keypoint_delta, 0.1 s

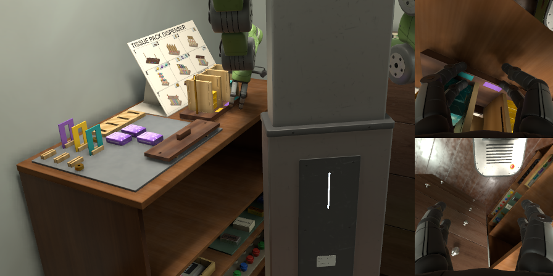R 370 523 1437, 0 100 0, -100 0 -2, 126, tips 18 -74 147, 18 74 147, -18 74 147, -18 -74 147. L 67 641 1759, -21 97 12, -10 10 -99, 60, tips 18 38 146, 18 -38 146, -18 -38 147, -18 38 147. Base. Camera 672, -3 41 91, 100 7 0

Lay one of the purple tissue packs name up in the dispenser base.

R500500500500500500500500500 L511500492500500496501499505t500500500i500500500m500499500r500501500 B500500500
